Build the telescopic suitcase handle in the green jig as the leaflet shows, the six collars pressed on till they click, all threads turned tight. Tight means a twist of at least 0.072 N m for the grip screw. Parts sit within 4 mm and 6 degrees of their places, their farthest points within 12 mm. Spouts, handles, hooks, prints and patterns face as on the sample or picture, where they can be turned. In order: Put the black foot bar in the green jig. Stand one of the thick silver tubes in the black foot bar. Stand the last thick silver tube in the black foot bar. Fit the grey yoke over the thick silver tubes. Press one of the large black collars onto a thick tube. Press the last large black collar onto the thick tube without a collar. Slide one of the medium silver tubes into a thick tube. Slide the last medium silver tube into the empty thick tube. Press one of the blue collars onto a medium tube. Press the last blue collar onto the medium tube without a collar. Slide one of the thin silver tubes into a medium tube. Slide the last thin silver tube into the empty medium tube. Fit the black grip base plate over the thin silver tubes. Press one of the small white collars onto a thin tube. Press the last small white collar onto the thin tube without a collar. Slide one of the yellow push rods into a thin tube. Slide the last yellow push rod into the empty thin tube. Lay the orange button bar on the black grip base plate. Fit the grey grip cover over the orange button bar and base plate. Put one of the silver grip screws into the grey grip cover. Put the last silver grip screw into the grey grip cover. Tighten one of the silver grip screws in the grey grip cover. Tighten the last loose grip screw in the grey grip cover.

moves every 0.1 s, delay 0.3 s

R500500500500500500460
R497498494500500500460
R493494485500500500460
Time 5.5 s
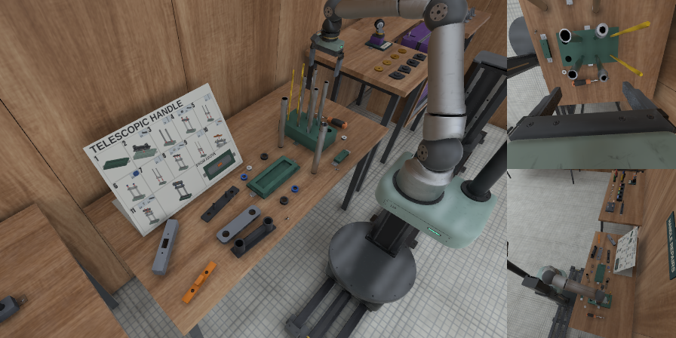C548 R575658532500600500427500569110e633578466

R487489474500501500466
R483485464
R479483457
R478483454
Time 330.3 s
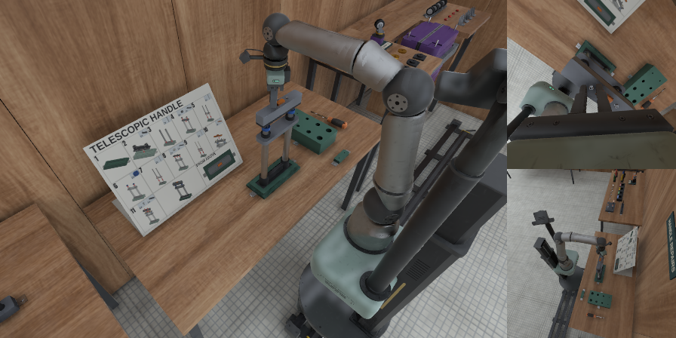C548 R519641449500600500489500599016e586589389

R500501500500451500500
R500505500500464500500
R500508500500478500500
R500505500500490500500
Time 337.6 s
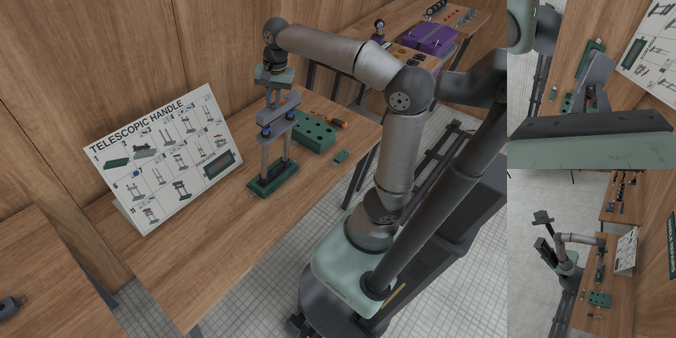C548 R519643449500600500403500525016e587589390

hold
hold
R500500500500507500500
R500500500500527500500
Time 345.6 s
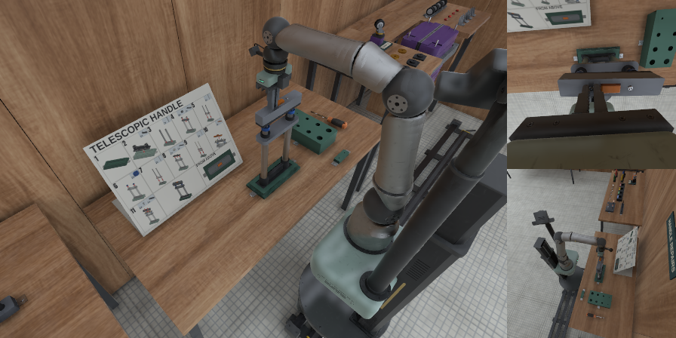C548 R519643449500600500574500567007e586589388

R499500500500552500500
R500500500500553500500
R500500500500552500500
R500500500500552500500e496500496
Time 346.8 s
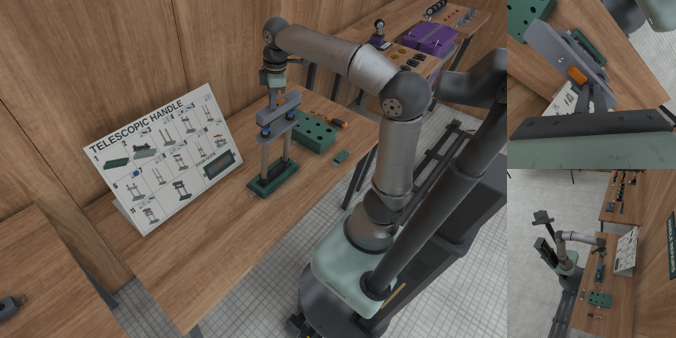C548 R519643449500600500510500400007e583590385

hold
hold
R500500500500500500510
R500500500500500500508
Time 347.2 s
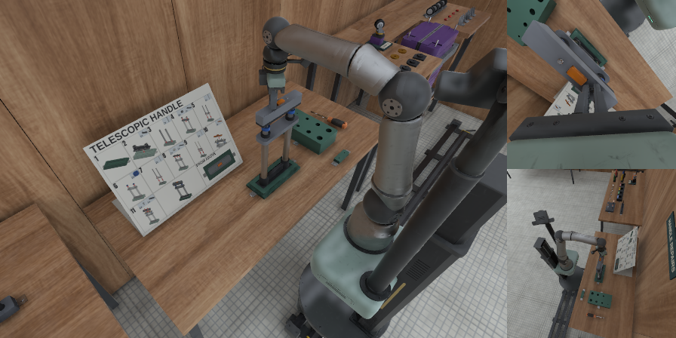C548 R519643449500600500509500400007e583590385

hold
hold
R500498500500498500500
R500494500500491500500
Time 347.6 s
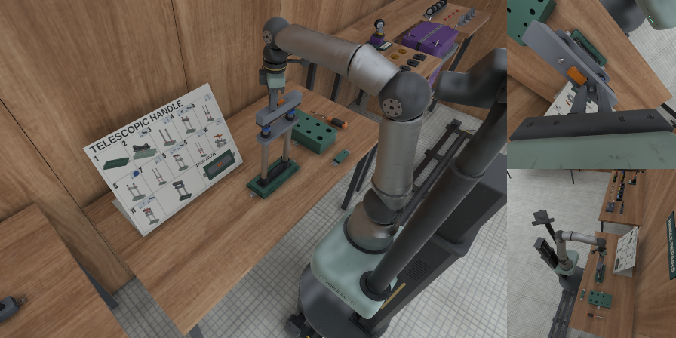C548 R519643449500600500509500400015e583590385

R500492500500479500500
R500495500500464500500
R500499500500452500500
R500500500500447500500
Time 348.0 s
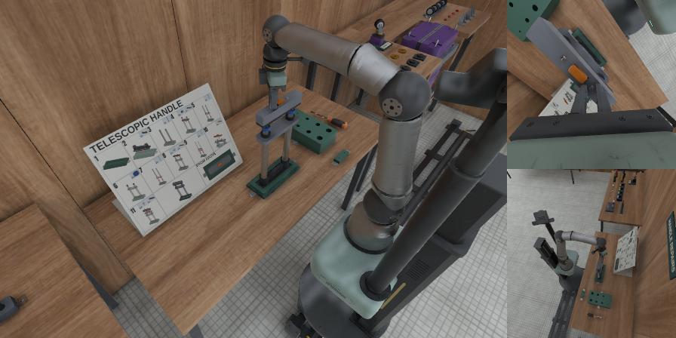C548 R519642449500600500519500402015e583590385

R501500500500446500500
R500500500500446500500
R500500500500446500500
R500500500500446500500
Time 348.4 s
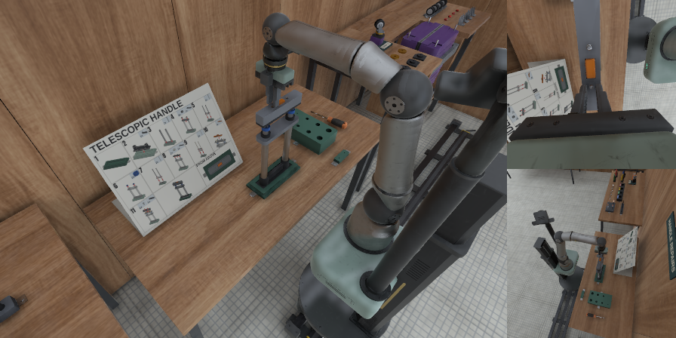C548 R519641449500600500579500439015e584589387

R500500500500446500500
R500500500500447500500
R500500500500447500500e498500499
R500500500500446500500
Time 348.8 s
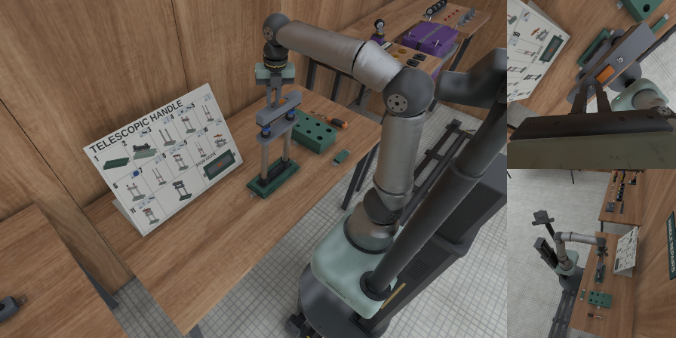C548 R519641449500600500599500516015e585589388

R499501499500446500500
R501500500500446500500
R501500500500446500500
R500500500500447500500
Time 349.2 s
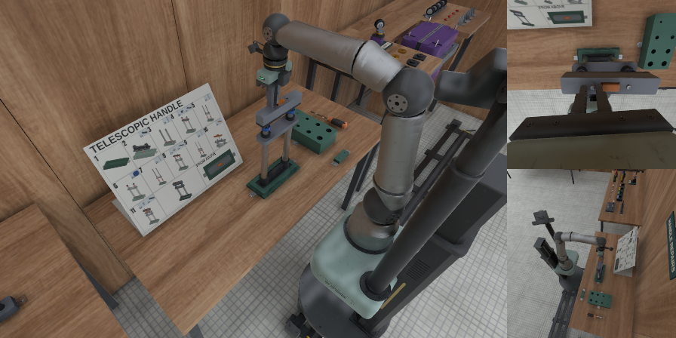C548 R519641449500600500556500583015e585589388

R500500500500447500500
R500500500500446500500
R500500500500446500500
R500500500500446500500
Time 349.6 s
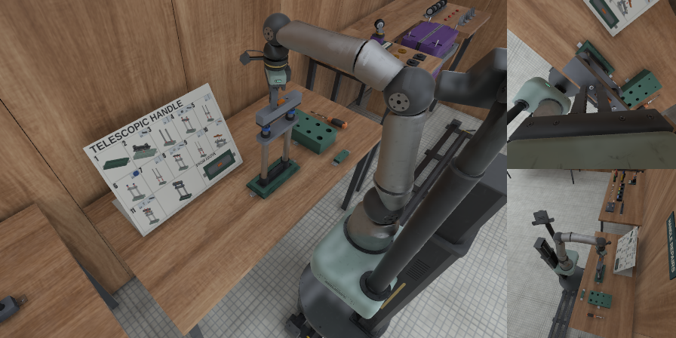C548 R519641449500600500469500595015e586589389

R500501500500450500500
R500505500500464500500
R499508500500478500500
R500505500500490500500
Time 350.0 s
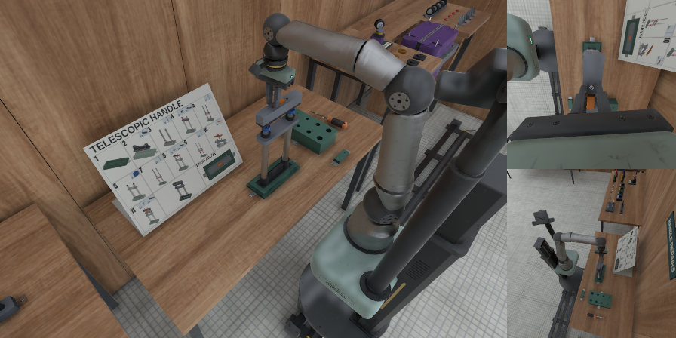C548 R519641449500600500415500552015e587589389

hold
hold
hold
R500500500500500500485
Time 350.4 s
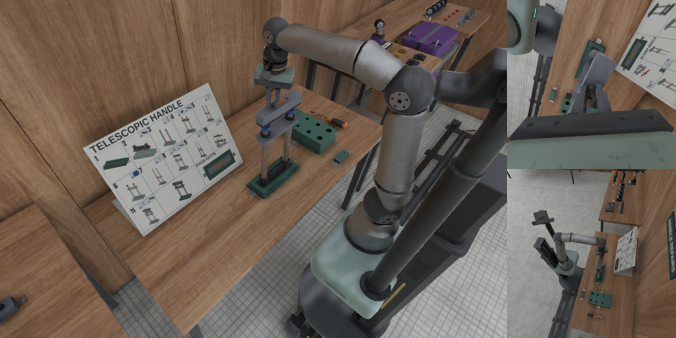C548 R519643449500600500403500525015e587589390

hold
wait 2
R500500500500506500500
R500500500500524500500
R500500500500540500500
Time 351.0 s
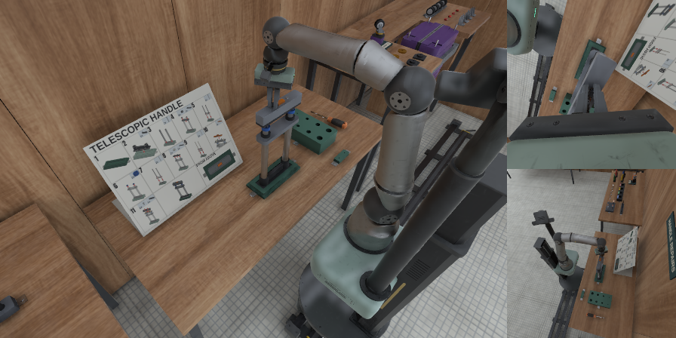C548 R519643449500600500403500525007e587589390

R500500500500547500500
R500500500500548500500
R500500500500548500500e496501497
R500500500500548500500
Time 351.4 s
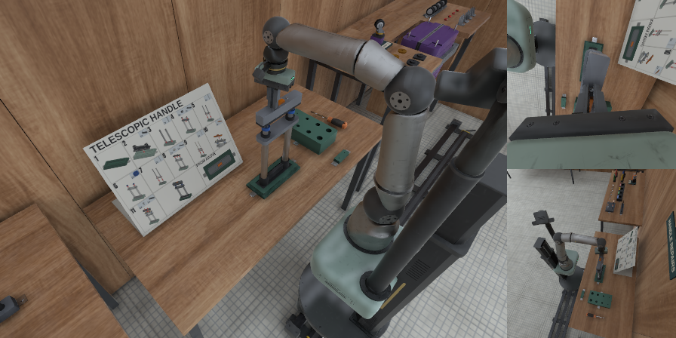C548 R519643449500600500422500563007e587589390

R499500499500547499500
R501500501500547499500
R500500500500548500500
R500500500500548500500
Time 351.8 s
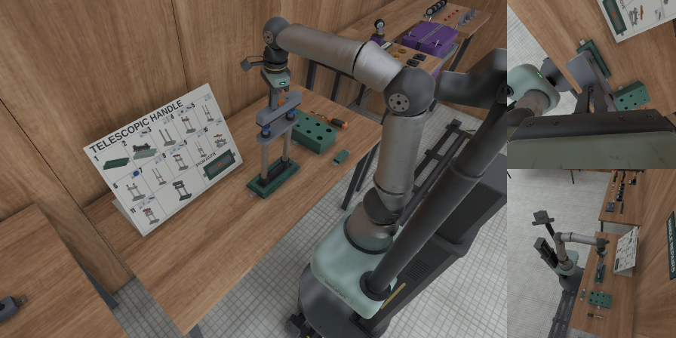C548 R519643449500600500475500597007e586589389

R500500500500547500500
R500500500500548500500
R500500500500548500500
R500501500500544500500
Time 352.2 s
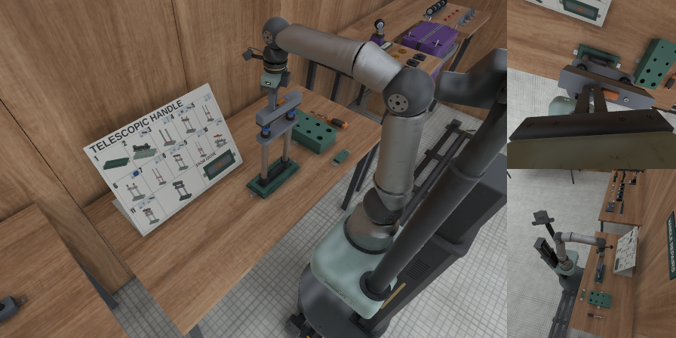C548 R519643449500600500545500589007e586589388

R500504500500533500500
R500507500500523500500
R500511500500519500500
R500513500500520500500
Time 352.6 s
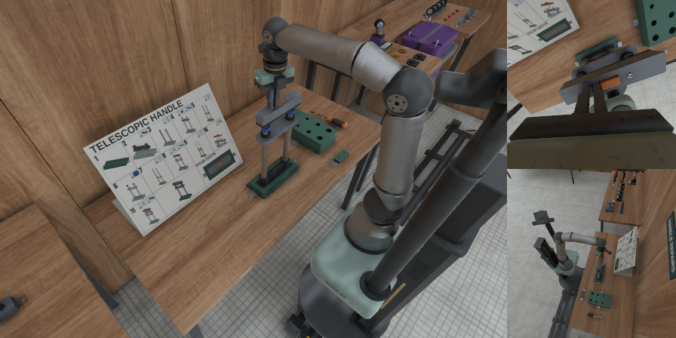C548 R519643449500600500594500533007e586589388

R500513500500524499500e497501497
R500513500499528499500e495501496
R500513500499530499500
R500513500499531499500
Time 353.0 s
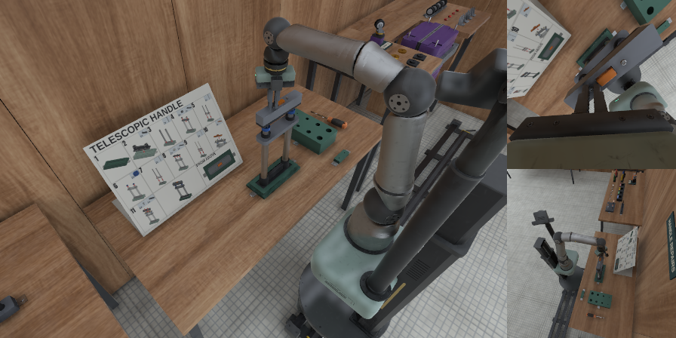C548 R519643449499600500600501507007e586589388

R499513499500531499500
R499513500500531499500
R500513500499531499500
R500513500499531499500
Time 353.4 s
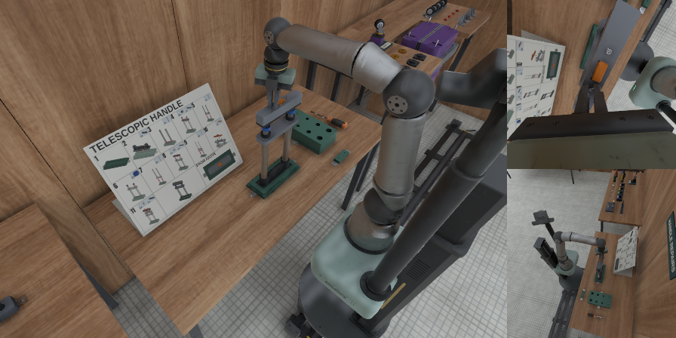C548 R519644449499600500593501463007e585589387

R500513499499532499500
R500513499499532499500
R500513500500531499500
R500513500500531499500
